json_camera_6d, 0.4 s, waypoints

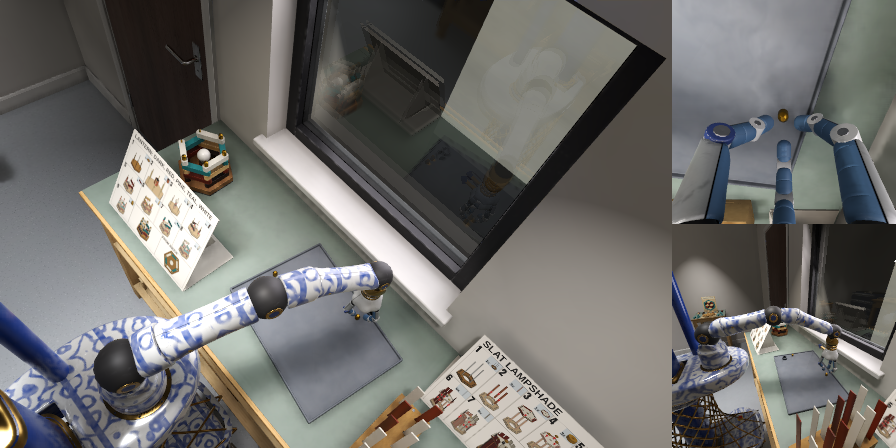R 75 267 1481, -15 53 84, 95 -14 26, 28, tips 0 -22 147, 19 11 147, -19 11 146. Base. Camera 1423, 15 -53 -83
{"arm": {"position": [0.075, 0.267, 1.481], "rotation": [-0.256, -0.837, 0.483, 0.955, -0.142, 0.261], "gripper": 0.028, "thumb": [0.000, -0.022, 0.147], "index": [0.019, 0.011, 0.147], "middle": [-0.019, 0.011, 0.146]}, "base": [0.000, 0.000, 0.000]}

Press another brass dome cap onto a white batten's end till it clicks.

{"arm": {"position": [0.074, 0.269, 1.484], "rotation": [-0.256, -0.837, 0.483, 0.955, -0.142, 0.261], "gripper": 0.027, "thumb": [0.000, -0.021, 0.147], "index": [0.017, 0.010, 0.147], "middle": [-0.018, 0.010, 0.146]}, "base": [0.000, -0.001, 0.000]}
